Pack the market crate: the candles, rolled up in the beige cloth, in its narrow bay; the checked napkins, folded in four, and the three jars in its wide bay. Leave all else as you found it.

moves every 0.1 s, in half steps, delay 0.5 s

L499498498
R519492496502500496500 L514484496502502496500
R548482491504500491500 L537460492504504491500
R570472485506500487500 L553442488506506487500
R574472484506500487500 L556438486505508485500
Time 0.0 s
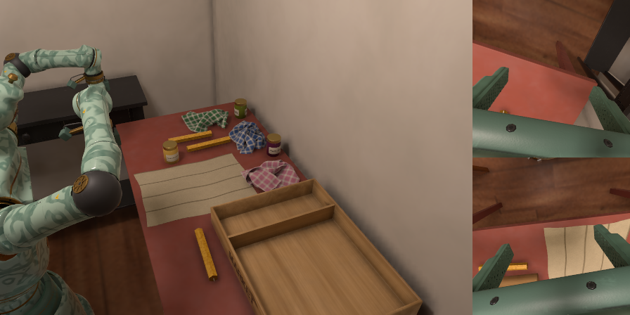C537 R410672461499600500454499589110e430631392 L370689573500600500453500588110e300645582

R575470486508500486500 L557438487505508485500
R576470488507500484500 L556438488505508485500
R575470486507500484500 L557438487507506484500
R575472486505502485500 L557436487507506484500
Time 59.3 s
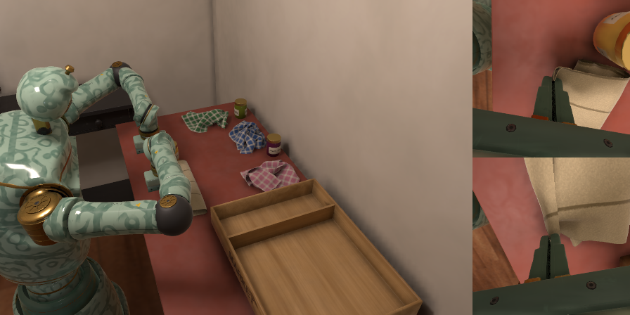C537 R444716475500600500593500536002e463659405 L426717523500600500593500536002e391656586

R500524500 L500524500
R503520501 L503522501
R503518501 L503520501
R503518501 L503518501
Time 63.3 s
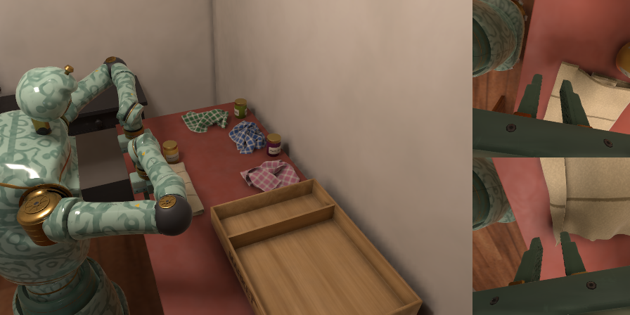C537 R435713471500600500593500536025e463658405 L413714524500600500589500545026e384652590

R509470507 L482470541500478500500
R503488501 L493488516500490500500
hold
hold
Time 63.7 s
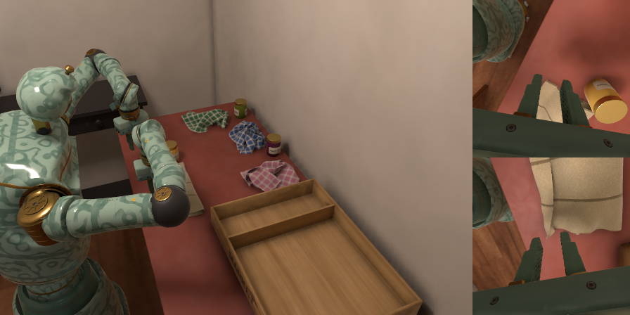C537 R439702474500600500593500536025e462650405 L407702540500600499573501569026e361647598

hold
hold
R507510528500500500540
R515520554500500500540
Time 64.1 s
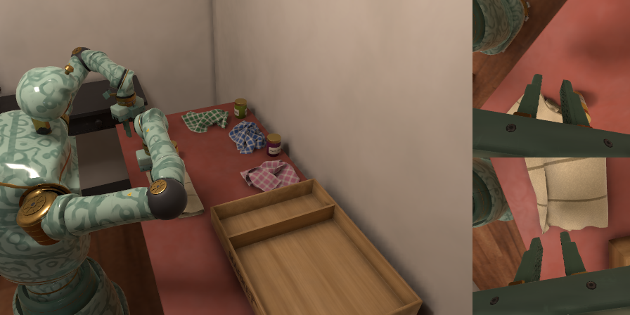C537 R441697475500600500593500536025e461648406 L405697547500600499563501578026e355647600

R519524568500500500540
R519524568502500499540
R519524568502500499539
R521524567
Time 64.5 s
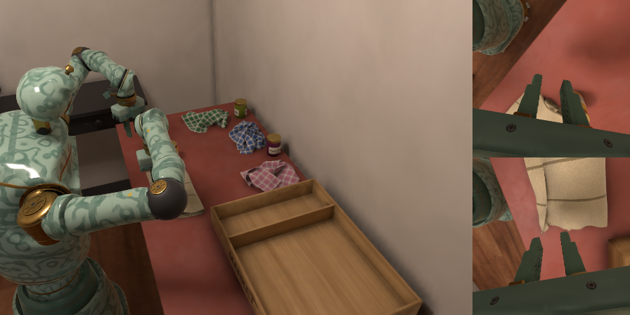C537 R442698477500600500593500536030e461648408 L405697547500600500563500578026e355647600

R519524568
R517522562
R512514540
hold
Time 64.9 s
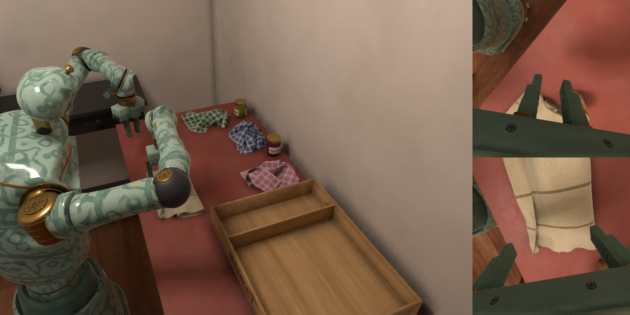C537 R445702489499600500593501536110e462650417 L405697547500600500563500578026e355647600

R499500503
hold
R500502500
R503518501
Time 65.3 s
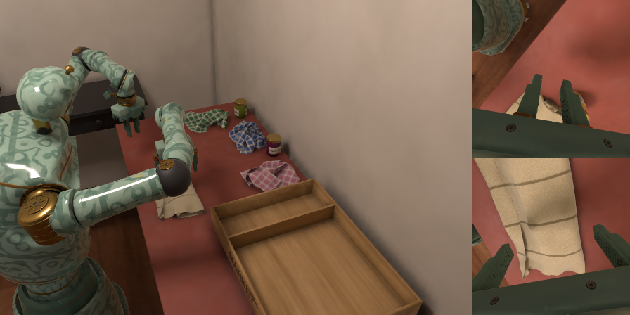C537 R450707502499600499593501535110e460652430 L405698547500600500563500578026e355646599

R504536500
R505546501
R505546501
R503538501
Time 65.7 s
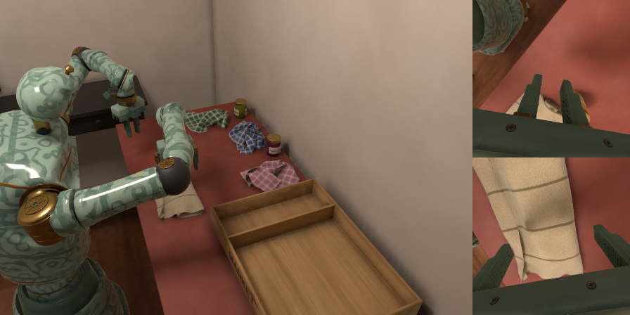C537 R450707503500600500593500536110e460653431 L405697547500600499563500578026e355647599

R500530500
R497524499
R497524499
R500526500499498498500
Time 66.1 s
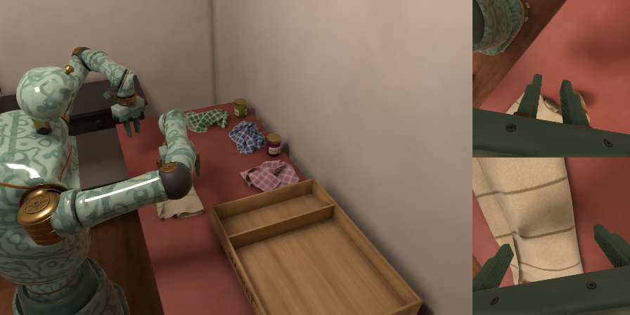C537 R451716504500600500594500535110e461658432 L405698547500600499563500578026e355647600

R500524500
R500514500500500500500
hold
hold
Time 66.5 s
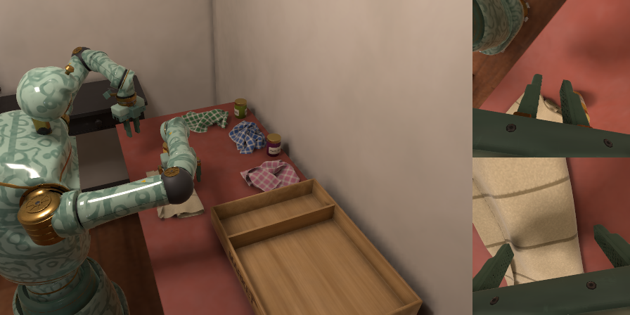C537 R451722504500600500594500535110e461661432 L405697547500600499563500578026e355647600

R497498499
hold
R499498498500500500495
R497500499
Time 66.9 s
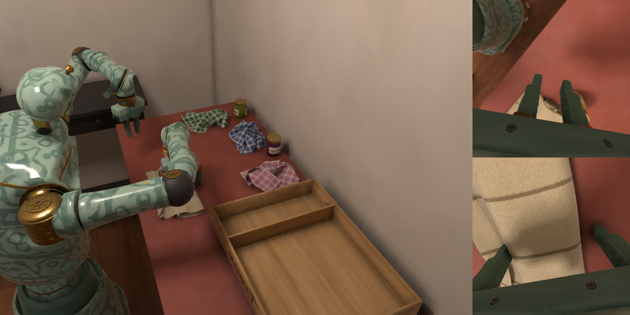C537 R451725504500600500593500536110e461663433 L405697547500600499563500578026e355647600

R495500499500500500495
R492500498
R494498497500500500495
R493498495
R494498497500500500495
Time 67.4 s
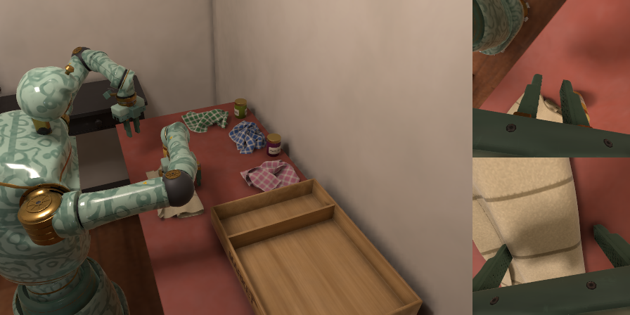C537 R451725504500600500593500536105e461663432 L405697547500600499563500578026e355647600

R495498499
R497500499500500500495
hold
R499500498500500500495
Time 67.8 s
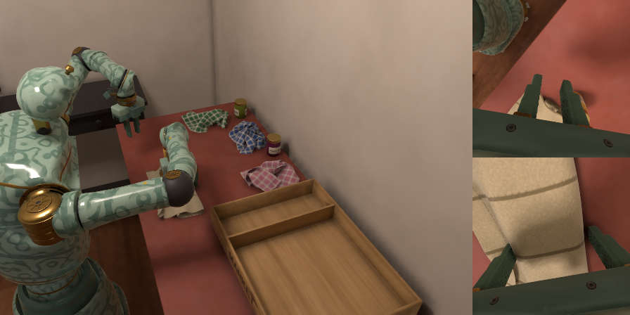C537 R450725503500600500593501536095e461663432 L405697547500600499563500578026e355647600

hold
R500498500502500499495
hold
R499500498500500500495
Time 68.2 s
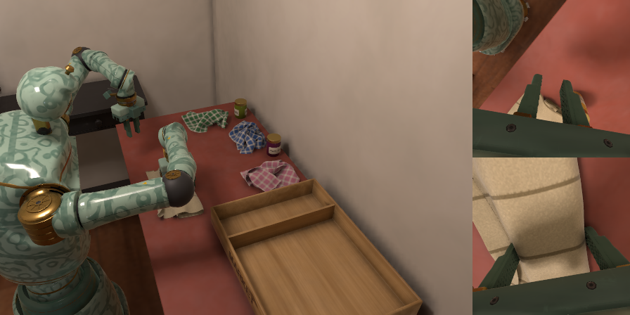C537 R449725503500600500593501536086e461663432 L405697547500600499563500578026e355647600

hold
hold
hold
hold
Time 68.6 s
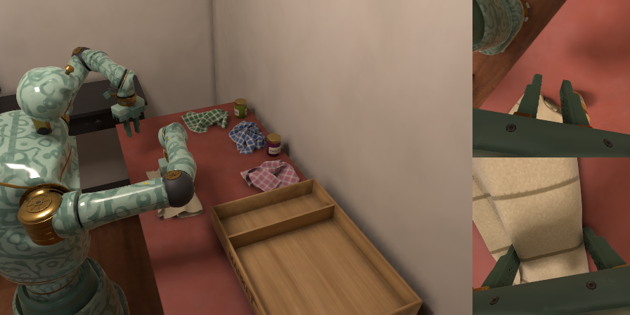C537 R449725503500600500593500536081e461663432 L405698547500600499563500578026e355647600

R499494498
R499488498
R499484498
R497482499
R496480498500500500495
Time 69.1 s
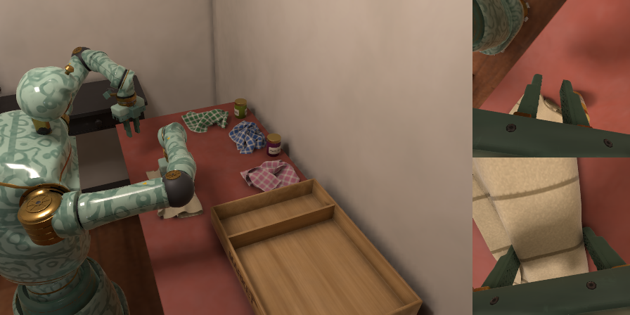C537 R449725503500600500593500536080e461663432 L405698547500600499563500578026e355647600

R496480498
R498480497
R499482498
R499482498
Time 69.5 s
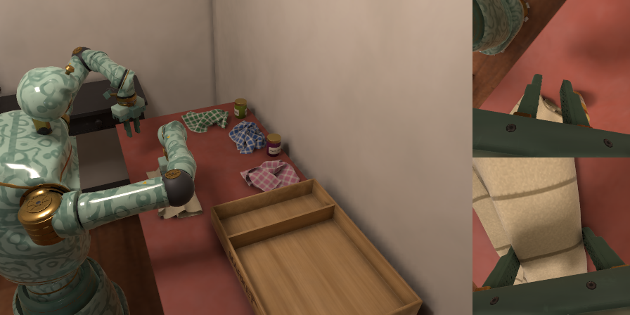C537 R449723503500600500593500536079e461662432 L405698547500600499563500578026e355647599

R497482499
hold
hold
R499498498
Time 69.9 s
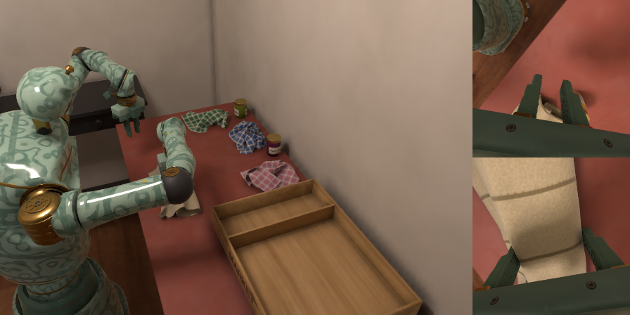C537 R449719502500600500593500536079e461660431 L405697547500600499563500578026e355647600

hold
hold
hold
hold
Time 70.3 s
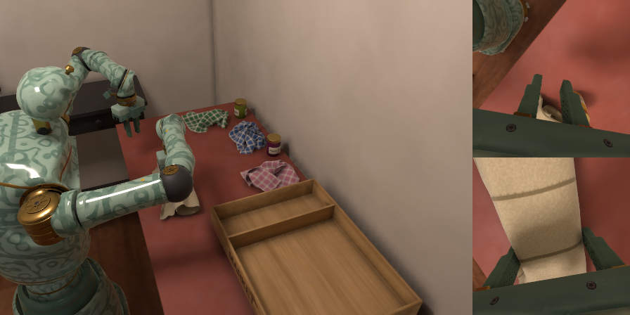C537 R449717502500600500593500536078e461658431 L405697547500600499563500578026e355647600

hold
hold
hold
R501480497
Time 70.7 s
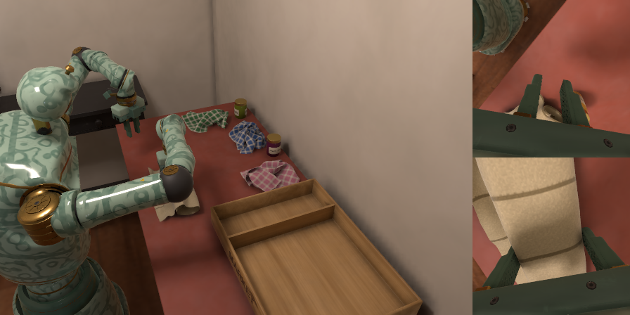C537 R449717502500600500593500536078e461658431 L405697547500600499563500578026e355647600

R503462494
R505454493
R505454493
R505456493
R505456493
R504456491
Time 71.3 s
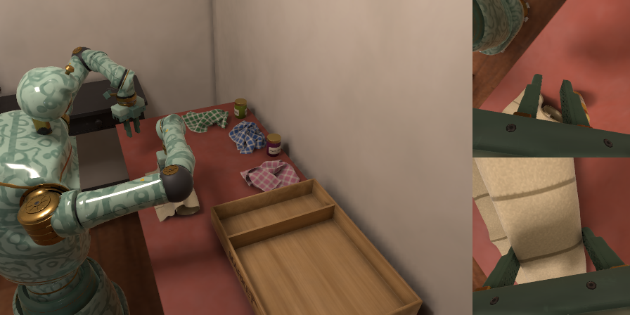C537 R449715502500600500593500536078e461656430 L405698547500600499563500578026e355647600

R506456490500502500500
R519460489500508500500
R531466486500512500500
R539470484499516498500
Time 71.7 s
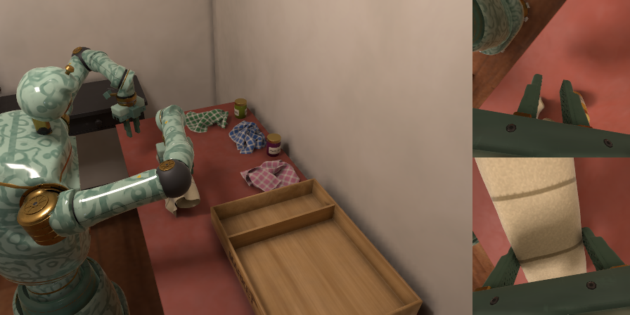C537 R450706501500600500593500536078e460651428 L405698547500600499563500578026e355647600

R539470484499516498500
R539470487500516500500
R537470488500516500500
R524480490
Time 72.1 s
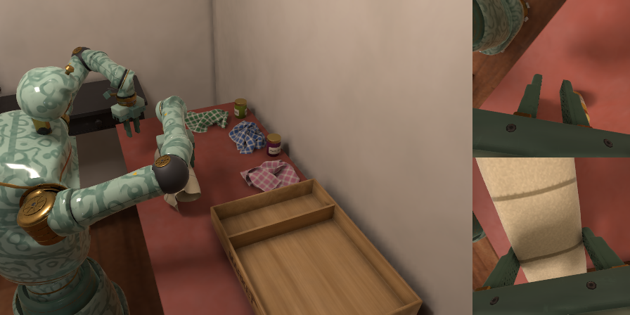C537 R453698498499600500595501533078e459646426 L405697547500600499563500578026e355647600

hold
hold
R497498499
hold
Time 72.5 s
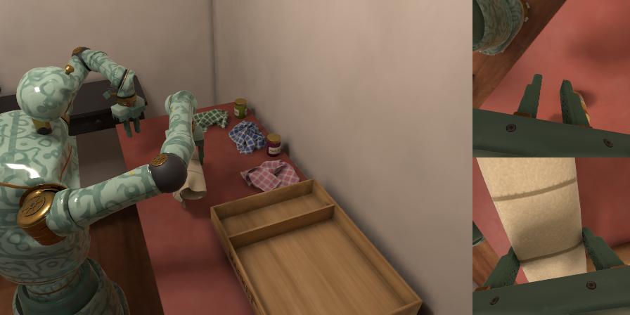C537 R461692496499600500598501522078e459643423 L405698547500600499563500578026e355647600

R499498498500500500505
hold
R499500498
hold
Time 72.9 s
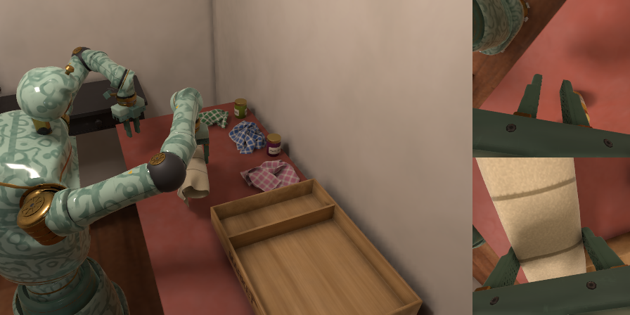C537 R463691495500600500598500519078e459642423 L405698547500600499563500578026e355647600

hold
hold
hold
hold
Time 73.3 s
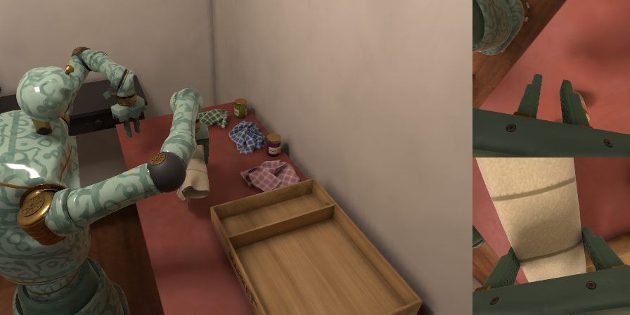C537 R463691495500600500598500519078e459642423 L405698547500600499563500578026e355647600

hold
hold
R518494487502514499500e505508488 L511496491497498495540
R536492474502530499500 L525494483494496490540
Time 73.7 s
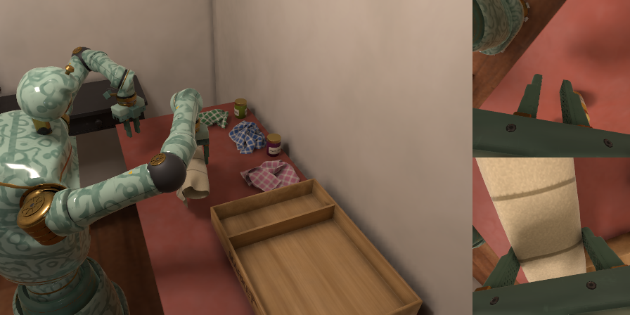C537 R463691494500600499598500519078e459643423 L405698547500600499563500578026e355647600

R545494467500536500500 L531492477492496486540
R548494467500536500500 L531492477491496484540
R546492471500536500500 L530492480491496484533
R545492469499536498500 L530492480491494484500
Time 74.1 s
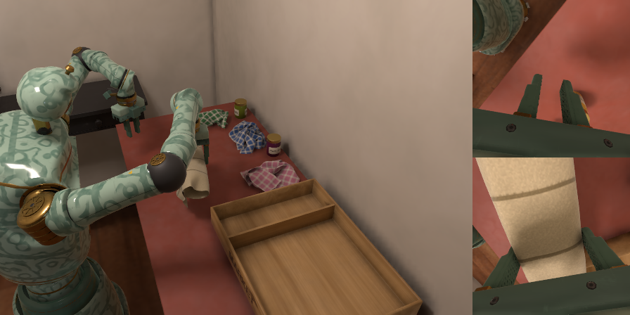C537 R465691494500600500599500516078e459643422 L405697547501600499563500578037e355647599

R545494469499536498500 L530492480491494484500
R546492468500536500500 L530492480491496484500
R546492468500536500500 L531492477491496484500
R546492468499536498500 L531492477491496484500
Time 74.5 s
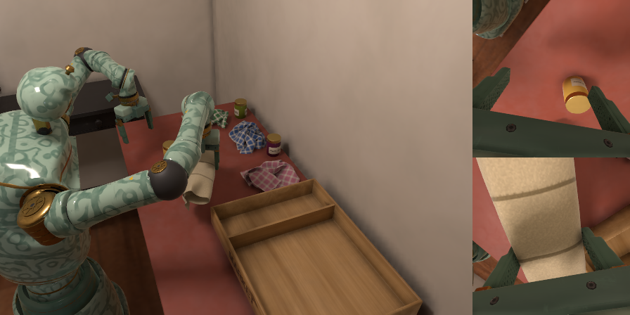C537 R475690487500600500599501490078e460644417 L412696542511599493560499580110e357647599

R545492469499536498500 L530490480491496484500
R546496471500536500495 L530490480491496484500
R535498477500528500500 L523494484493496488500
R516500488499514498495
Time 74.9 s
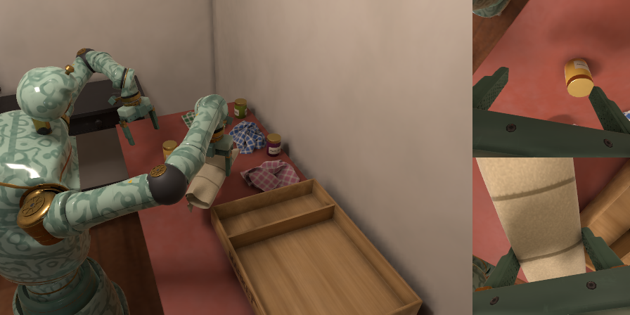C537 R484689481499600500593501464077e460644413 L419695538522597488557498582110e359648599

R502498496
R497498499500500500495
hold
R500500500500500500495
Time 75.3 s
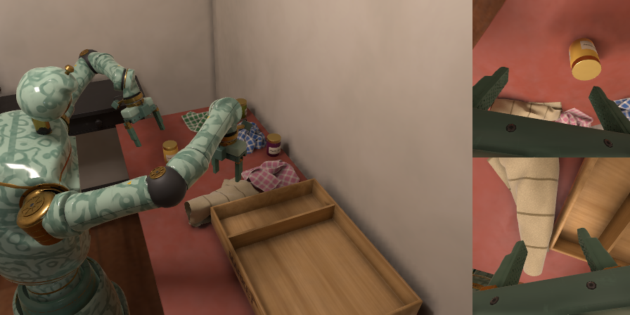C537 R493688476499600500583501444068e460644412 L424693535531594483554497584110e361649599

hold
R497498499500500500495
hold
R499498498500500500495
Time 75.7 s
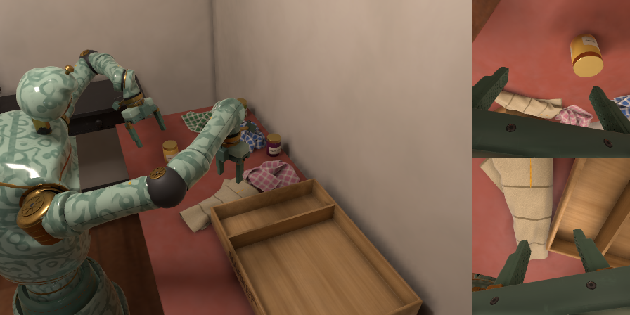C537 R494688475499600500581500441059e460644412 L425693534533593483554497584110e361649599

hold
R500498500500500500495
hold
R497500499500500500495
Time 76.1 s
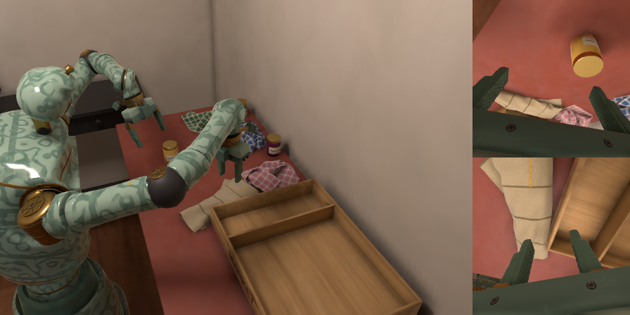C537 R494688475499600500581500441049e460644412 L425693534533593483554497584110e361649599

R497500499
R500498500500500500495
R500498500
R497498499500500500495
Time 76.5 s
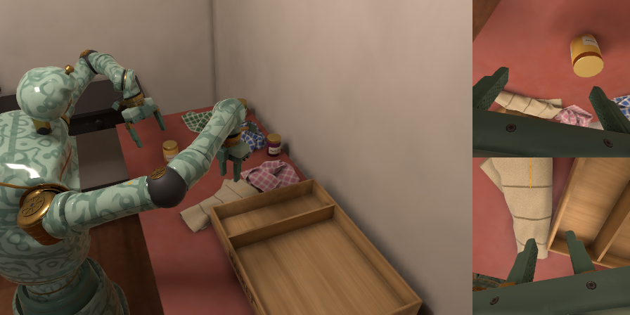C537 R494688475499600500581500441039e460644412 L425693534533593483554497584110e361649599

hold
R499498498500500500495
R500500500
R500500500500500500495
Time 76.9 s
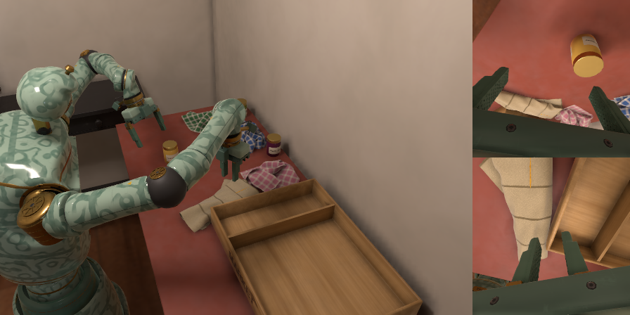C537 R494688475499600500581500441029e460644412 L425693534533593483554497584110e361649599

hold
R499498498500500500496
hold
R498498501500500500497
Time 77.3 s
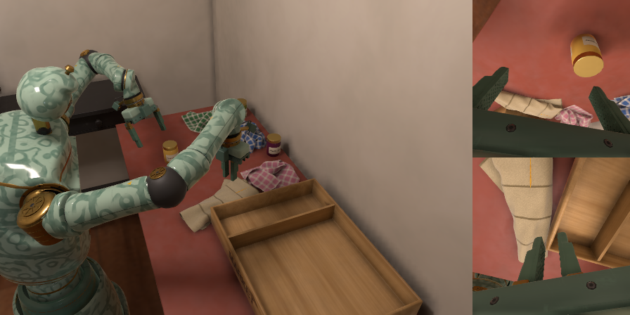C537 R494688475499600500581500441019e460644412 L425693534533593483554497584110e361649599

hold
R498500501502500499540
R495514512502506499540
R490534531499516498540
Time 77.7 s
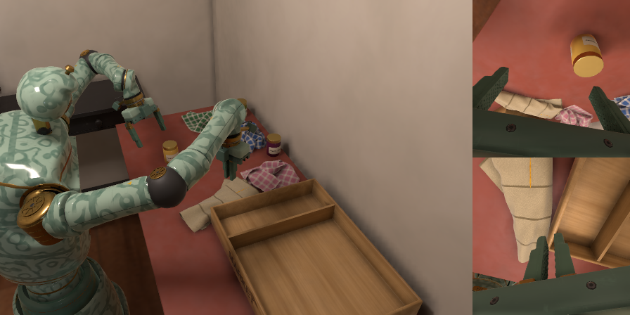C537 R494688475499600499581501441010e460644412 L425693534533593483554497584110e361649599

R487550545499522498540
R486552548502524499540
R486552548502524499520
R485550546502524499500
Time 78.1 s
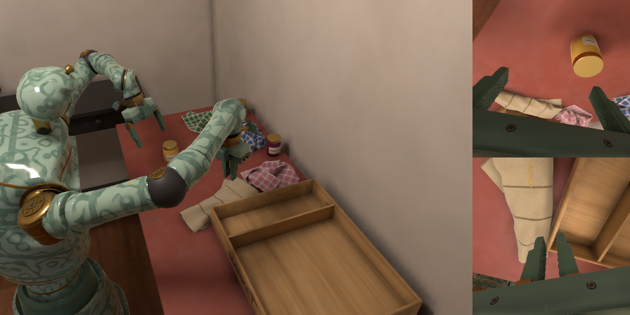C537 R494689476499600500580501440044e460645412 L425693534533593483554497584110e361649599

R488538535500518500500
hold
hold
hold
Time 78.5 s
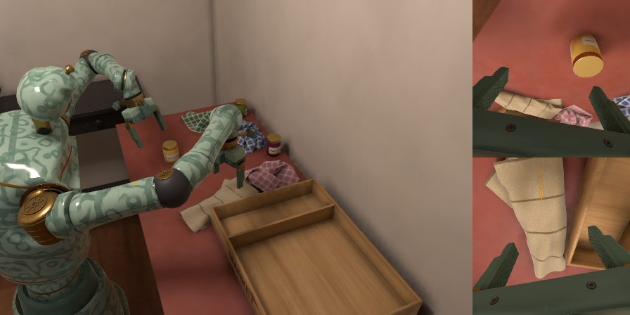C537 R491700485500600500569500427104e462652419 L425693534533593483554497584110e361649599

hold
hold
hold
R498498501
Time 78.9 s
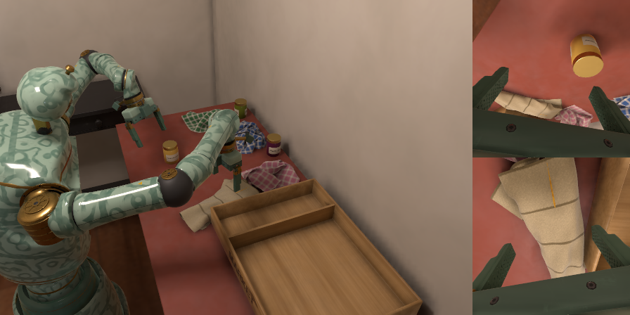C537 R490705490499600500563500422104e462655423 L425693534533593483554497584110e361649599

hold
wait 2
R500518500501500497503
R502536499
R502548499500500500500
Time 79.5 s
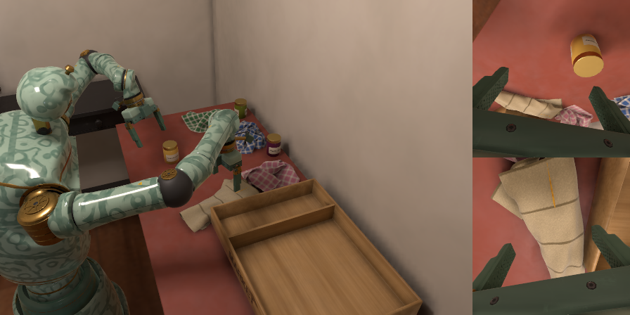C537 R490705490499600500563500422104e462655423 L425693534533593483554497584110e361649599

R502546499
R499538498
R499528498
R499522498
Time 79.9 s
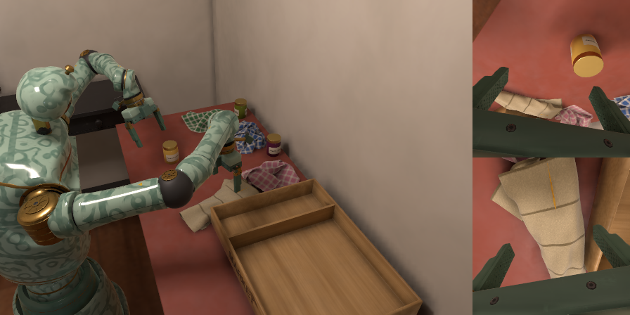C537 R490708490501600500563500422107e462657423 L425693534533593483554497584110e361649599

R500522500
R500522500
R499522498
R499522498
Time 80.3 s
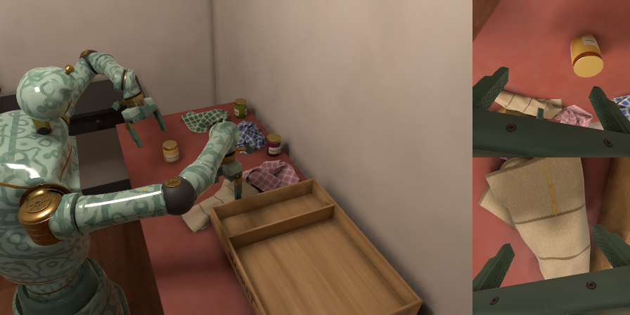C537 R490717490500600500563500422107e463662423 L425693534533593483554497584110e361649599

R500520500
R498512501
hold
hold
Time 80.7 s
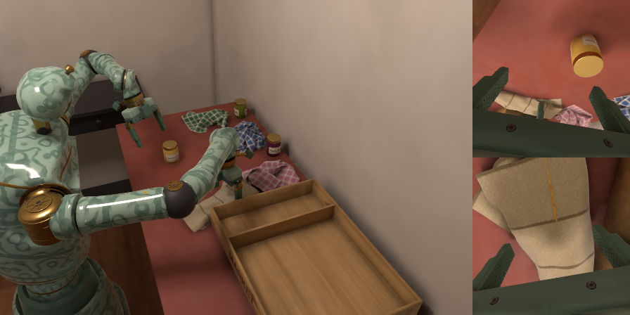C537 R490722490500600500563500422107e463665422 L425693534533593483554497584110e361649599

hold
hold
R497500499500500500493
R496500500
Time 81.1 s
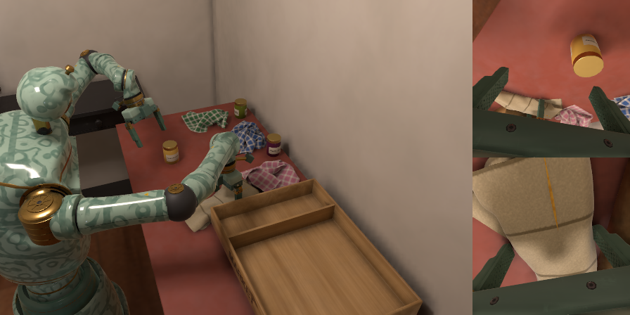C537 R490724490500600500563500422107e463666423 L425693534533593483554497584110e361649599

R497498502500500500493
R497498502
R497498502500500500493
R497500502
R497500502500500500493
R498502501
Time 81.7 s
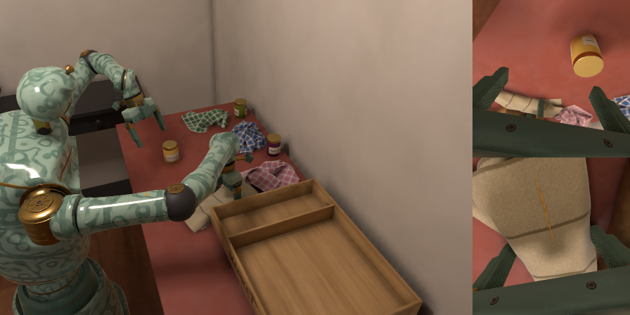C537 R490725490500600500563500422100e463666423 L425693534533593483554497584110e361649599

R498502501500500500493
R500502500
R499504498500500500493
hold
